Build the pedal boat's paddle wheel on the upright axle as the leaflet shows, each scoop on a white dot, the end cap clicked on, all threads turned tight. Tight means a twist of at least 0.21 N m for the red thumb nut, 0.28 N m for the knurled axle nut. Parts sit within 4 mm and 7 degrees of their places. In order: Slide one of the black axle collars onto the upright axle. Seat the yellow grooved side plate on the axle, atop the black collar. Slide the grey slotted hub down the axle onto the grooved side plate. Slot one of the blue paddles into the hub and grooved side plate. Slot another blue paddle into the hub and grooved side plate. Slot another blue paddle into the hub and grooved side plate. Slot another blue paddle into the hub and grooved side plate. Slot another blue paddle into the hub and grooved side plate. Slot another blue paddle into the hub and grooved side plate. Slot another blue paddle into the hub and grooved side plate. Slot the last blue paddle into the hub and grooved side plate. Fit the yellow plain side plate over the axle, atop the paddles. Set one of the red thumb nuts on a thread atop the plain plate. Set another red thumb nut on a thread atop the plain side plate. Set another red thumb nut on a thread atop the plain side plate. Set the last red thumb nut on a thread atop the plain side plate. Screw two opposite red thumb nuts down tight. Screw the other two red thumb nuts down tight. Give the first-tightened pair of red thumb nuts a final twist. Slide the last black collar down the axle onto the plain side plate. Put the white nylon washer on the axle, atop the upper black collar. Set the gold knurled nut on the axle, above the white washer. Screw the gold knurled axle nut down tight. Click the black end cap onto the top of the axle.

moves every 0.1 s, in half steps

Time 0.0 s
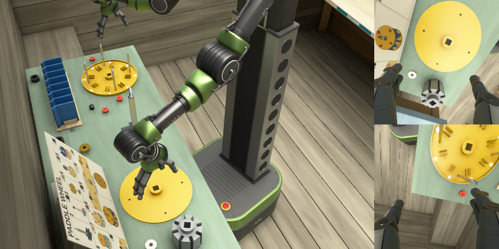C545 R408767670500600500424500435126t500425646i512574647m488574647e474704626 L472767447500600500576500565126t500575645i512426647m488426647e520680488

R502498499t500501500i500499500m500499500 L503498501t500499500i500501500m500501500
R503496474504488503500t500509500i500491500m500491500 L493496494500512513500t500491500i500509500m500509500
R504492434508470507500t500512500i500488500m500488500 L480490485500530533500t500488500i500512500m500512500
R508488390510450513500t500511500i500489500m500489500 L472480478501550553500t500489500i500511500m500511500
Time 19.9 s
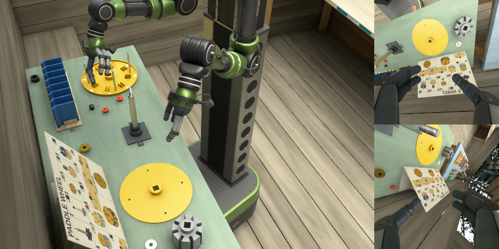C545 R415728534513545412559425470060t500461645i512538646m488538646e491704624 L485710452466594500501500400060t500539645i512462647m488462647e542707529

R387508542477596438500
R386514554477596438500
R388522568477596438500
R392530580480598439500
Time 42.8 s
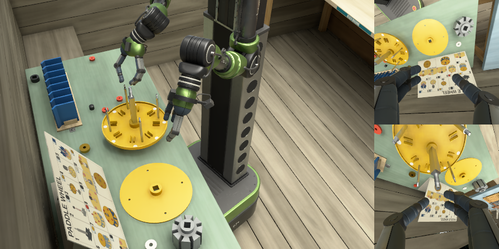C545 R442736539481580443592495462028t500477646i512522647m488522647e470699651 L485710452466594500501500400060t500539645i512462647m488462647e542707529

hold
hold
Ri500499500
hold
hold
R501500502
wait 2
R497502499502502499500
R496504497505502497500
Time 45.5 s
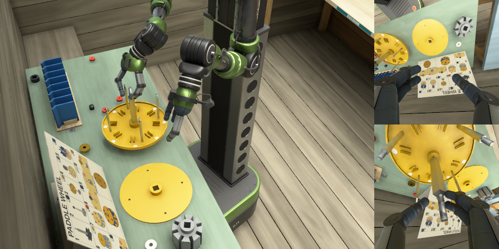C545 R441754538483582446592494461030t500477646i512525647m488522647e471700647 L485710452465594500501500400060t500539645i512462647m488462647e542707529

R499596503i500495500
R497602499i500492499
R498600501i500491499
R498600501i500490498
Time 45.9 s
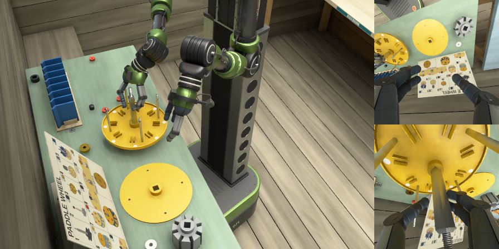C545 R441770538483583446592494461031t500477646i512527648m488522647e471701644 L485710452465594500501500400060t500539645i512462647m488462647e542707529

R499602503i500489498
R499598503i500488498
R498580505i500487497
R498556505i500487497
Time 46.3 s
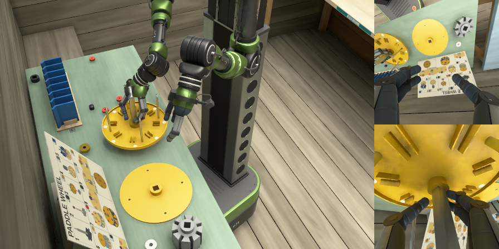C545 R441784537483582445592494461029t500477646i512525646m488522647e471703639 L485710452465594500501500400060t500539645i512462647m488462647e542707529

Ri500488498
R494536511
hold
R492534515i500491502
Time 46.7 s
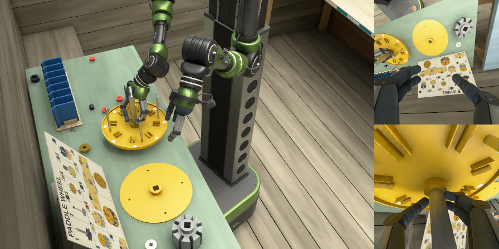C545 R442785536484581444592491461028t500477646i512521643m488522647e471703639 L486710452465594500501500400060t500539645i512462647m488462647e543707529

hold
Ri500492504
R492518515
R492494515i500492504
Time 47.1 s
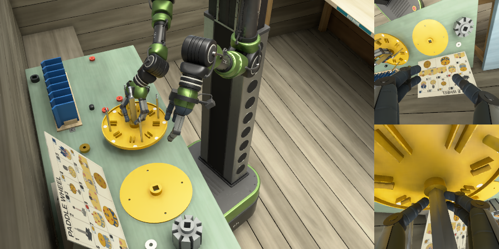C545 R442785536485581444592491461028t500477646i512521645m488522647e471703639 L486710453465594500501500400060t500539645i512462647m488462647e542707529

R491470513i500493504
R492448511
R495426504i500489499
R500416504502500504500i500488497
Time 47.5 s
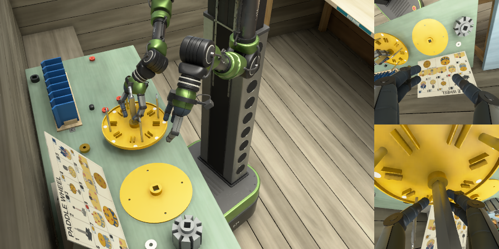C545 R441778537483583446592493461030t500477646i512526651m488522647e471702642 L484710452466594500501500400060t500539645i512462647m488462647e542708528

R502416508i500488496
R502416508i500488495
R499416507i500488494
R499416507i500486493
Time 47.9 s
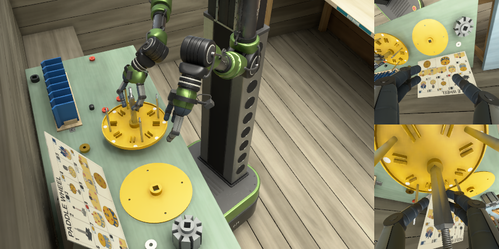C545 R441765537482583447592494461030t500477646i512525650m488522647e471701645 L485710452465594500501500400060t500539645i512462647m488462647e542707528

R499416507i500486493
R499416507i500485493
R498416505i500484493
R495414504i500484493
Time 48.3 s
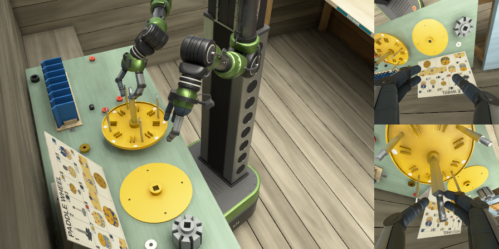C545 R441751538482583447592495461026t500477646i512519645m488522647e471700647 L485710452465594500501500400060t500539645i512462647m488462647e542707529

R497418504
R498416501i500492497
R497430499i500493498
R498456501i500497500
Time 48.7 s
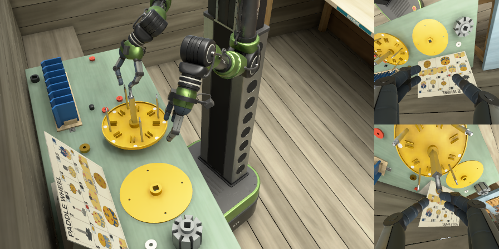C545 R441738538482583447592495461023t500477646i512512642m488522647e471700647 L485710452465594500501500400060t500539645i512462647m488462647e542707529

R500480500i500507503
Ri500509504
Ri500508503
Ri500505502
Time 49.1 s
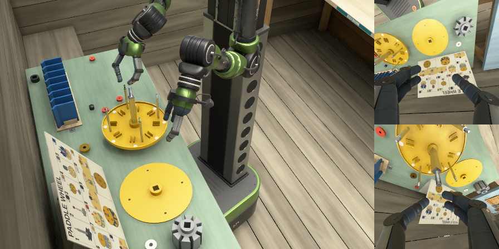C545 R441736538482583447592495461027t500477646i512519646m488522647e471700646 L485710452466594500501500400060t500539645i512462647m488462647e542707529

R497498504 L502504499
R474488519505502497500 L506530484500498500500
R446478536514502496500 L511560466500496500500
R418466552521504492500 L516590450500494500500
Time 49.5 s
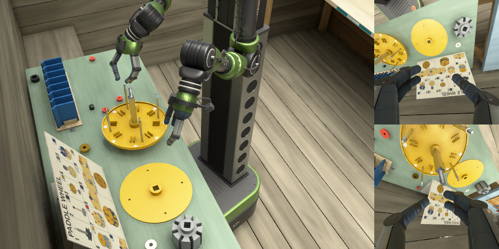C545 R437735541483585449592495460028t500477646i512522647m488522647e474700646 L485714450466594500502500400060t500539645i512462647m488462647e543707529

R405460560523504493500 L518606440499492498500
R398458566525504493500 L521616437499492498500
R397458568525504493500 L520620435499492498500
R395456569525504493500 L520620435497492499500
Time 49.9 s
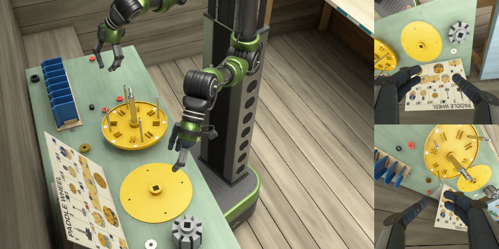C545 R423729549486591460591496458028t500477646i512522647m488522647e484703637 L488729441466594499506501400060t500539645i512462647m488462647e543707531

R394456570525506493500 L520618435497490499500
R394456570527506492500 L520618435497490499500
R394458570527506492500 L520618435497490499500
R395458569526504490500 L521620437497492499500
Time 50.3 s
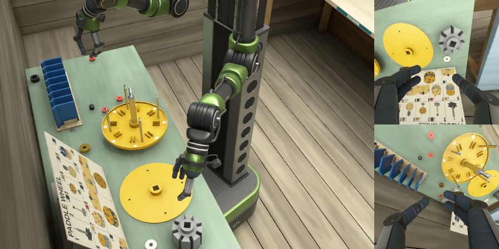C545 R403721562490596475589497455028t500477646i512522647m488522647e480706621 L492752429467594497511501401060t500539645i512462647m488462647e541707527

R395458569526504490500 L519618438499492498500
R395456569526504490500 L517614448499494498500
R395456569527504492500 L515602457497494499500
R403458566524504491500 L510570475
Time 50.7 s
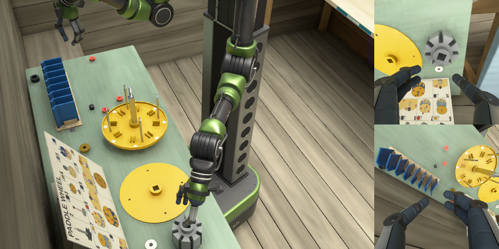C545 R386714574496599489588498453028t500477646i512522647m488522647e465707608 L494771419468595496514501401060t500539645i512462647m488462647e539707520

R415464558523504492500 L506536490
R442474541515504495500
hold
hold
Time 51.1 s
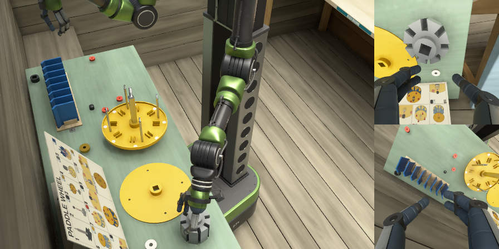C545 R374710581500600499587500451028t500477646i512522647m488522647e452706603 L495776418468595495515500401060t500539645i512462647m488462647e538707519

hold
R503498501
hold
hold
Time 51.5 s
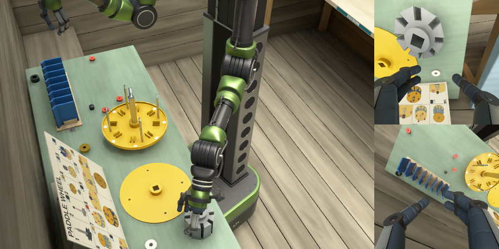C545 R374709581500600500587500451028t500477646i512522647m488522647e452706603 L495776418468595495515500401060t500539645i512462647m488462647e538707519

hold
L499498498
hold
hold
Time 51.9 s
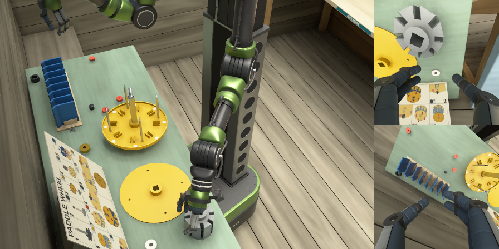C545 R374710581500600500587500451028t500477646i512522647m488522647e452706603 L495776418468595495515499401060t500539645i512462647m488462647e538707518

hold
hold
L530492530501490502500
L556486558501480502500
L572494574503476501500
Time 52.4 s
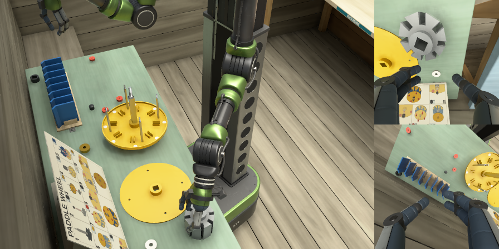C545 R374710581500600500587500451028t500477646i512522647m488522647e452706603 L498775421468594494520500402060t500539645i512462647m488462647e540707523

L568504570500478500500
L547510549500484500500
hold
hold
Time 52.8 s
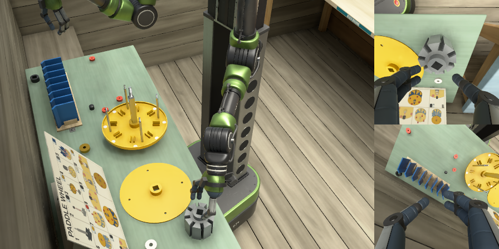C545 R374709582499600500587500451028t500477646i512522647m488522647e452706603 L507776430468594490530500405060t500539645i512462647m488462647e543707534

hold
hold
hold
hold
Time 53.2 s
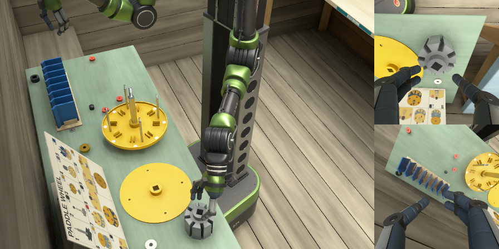C545 R374710581500600500587500451028t500477646i512522647m488522647e452706602 L507776430469594490530500405060t500539645i512462647m488462647e543707534

hold
L504498503
hold
hold
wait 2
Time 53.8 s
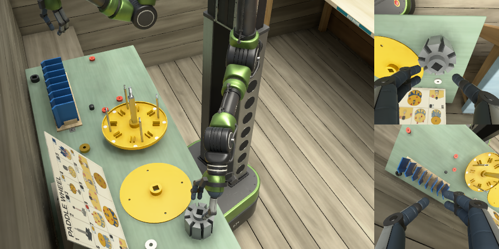C545 R374710581500600500587500451028t500477646i512522647m488522647e452706602 L507776430469594490530500405060t500539645i512462647m488462647e543707534

L501514502
L500528500500502500500
L500540500
L500544500
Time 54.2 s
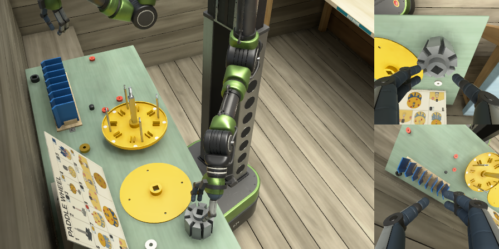C545 R374710581500600500587500451028t500477646i512522647m488522647e452706603 L507780430469594491530500404060t500539645i512462647m488462647e543707533

L503534501t500496500i500503500m500503500
L503524501t500498500i500502500m500502500
Lt500495500i500504500m500504500
Lt500500501i500501500m500501500
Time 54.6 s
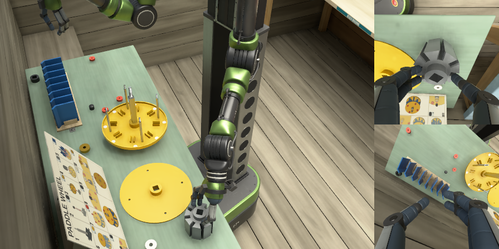C545 R374710581500600500587500451028t500477646i512522647m488522647e452706602 L507784430468594491529500404057t500537645i512463646m488463647e543707532

hold
Lt500496500i500504500m500504500
Lt500488500i500512500m500512500
Lt500488500m500512500
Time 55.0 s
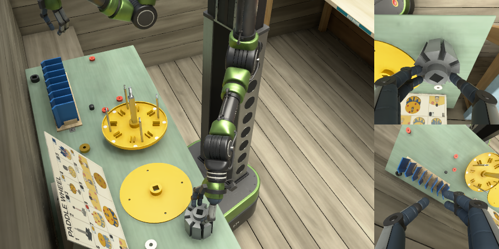C545 R374710582500600500587500451028t500477646i512522647m488522647e452706603 L507784430468594491529501404048t500532646i512465646m488468647e543707532

Lt500495500i500512500m500506500
Lt500501500i500505500m500500499
Lt500494498i500501500m500504499
Lt500484495i500507498m500512497
Lt500476491i500514496m500518495
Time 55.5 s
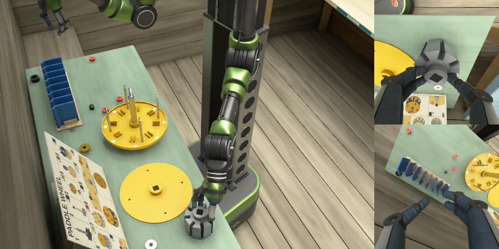C545 R374710581500600500587500451028t500477646i512522647m488522647e452706602 L507784430469594491529501404036t500527645i512473646m488473646e543707532

Lt500475490i500517495m500520494
Lt500476491
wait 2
L492472517499504498500
L482442533499508498500
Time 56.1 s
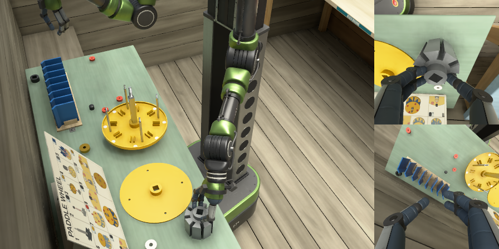C545 R374710581500600500587500451028t500477646i512522647m488522647e452706602 L507784431469595491529501404035t500526645i512474646m488474646e543707532

L466414556498514501500
L458398575498518501500
L450400592500522500500
L446402596500524500500
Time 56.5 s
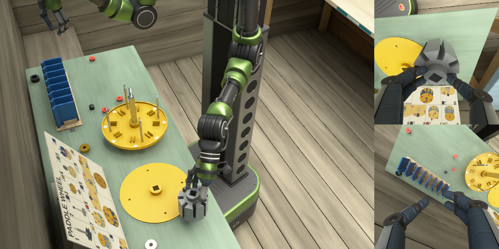C545 R374710581499600500587500451028t500477646i512522647m488522647e452706602 L501770441469595493521500402035t500526645i512474646m488473646e547706542

L444408597501526502500
L444412597501526502500
L443414600501526502500
L442416602501526502500
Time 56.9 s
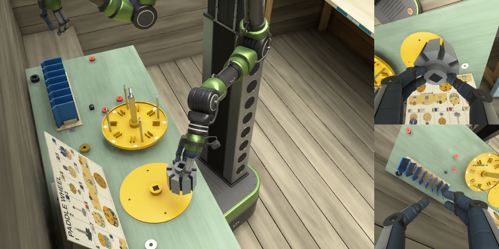C545 R374710581500600500587500451028t500477646i512522647m488522647e452706603 L492757455468595497508500400035t500526645i512474646m488473647e555704548

L440416603501526502500
L441418605503528501500
L439422606503528501500
L437426607503528501500
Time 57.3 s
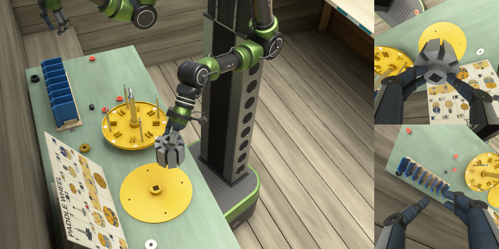C545 R374710581500600500587500451028t500477646i512522647m488522647e452706602 L481742474468595503491500400035t500525645i512474646m488473647e564702547

L437432609501528502500
L436434612501530502500
L436438614501530502500
L435442615502530499500
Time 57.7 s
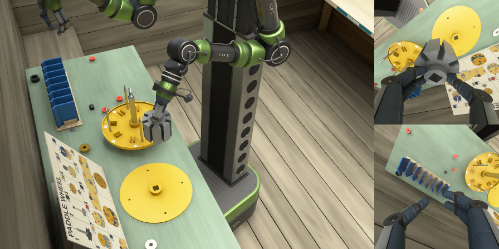C545 R374710581500600500587500451028t500477646i512522647m488522647e452706602 L470732492469595507475499403035t500525645i512474646m488473647e568703538

L434448617503530501500
L432452618503530501500
L430456619503532501500
L429460622502532499500
